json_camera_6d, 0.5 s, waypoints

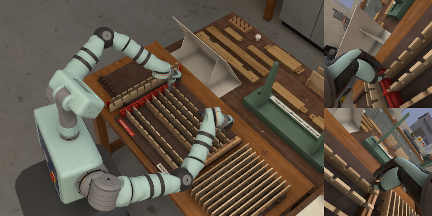R 274 93 1842, 0 62 78, 80 -47 38, 14, tips 12 25 104, 18 52 106, 4 52 105. L 58 -116 2021, -12 51 85, -77 49 -40, 11, tips 12 -26 104, 18 -50 105, 3 -50 105. Base. Camera 1585, 0 -62 -78
{"right": {"position": [0.274, 0.093, 1.842], "rotation": [-0.600, -0.625, 0.499, 0.800, -0.468, 0.376], "gripper": 0.014, "thumb": [0.012, 0.025, 0.104], "index": [0.018, 0.052, 0.106], "middle": [0.004, 0.052, 0.105]}, "left": {"position": [0.058, -0.116, 2.021], "rotation": [0.621, 0.707, -0.339, -0.775, 0.487, -0.403], "gripper": 0.011, "thumb": [0.012, -0.026, 0.104], "index": [0.018, -0.050, 0.105], "middle": [0.003, -0.050, 0.105]}, "base": [0.000, 0.000, 0.000]}

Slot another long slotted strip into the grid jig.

{"right": {"position": [0.300, 0.037, 1.801], "rotation": [-0.606, -0.623, 0.494, 0.796, -0.476, 0.374], "gripper": 0.020, "thumb": [0.012, 0.022, 0.104], "index": [0.018, 0.055, 0.105], "middle": [0.003, 0.055, 0.105]}, "left": {"position": [0.028, -0.131, 2.019], "rotation": [0.832, 0.511, -0.217, -0.543, 0.665, -0.513], "gripper": 0.012, "thumb": [0.012, -0.026, 0.104], "index": [0.018, -0.051, 0.105], "middle": [0.003, -0.052, 0.105]}, "base": [0.000, 0.000, 0.000]}
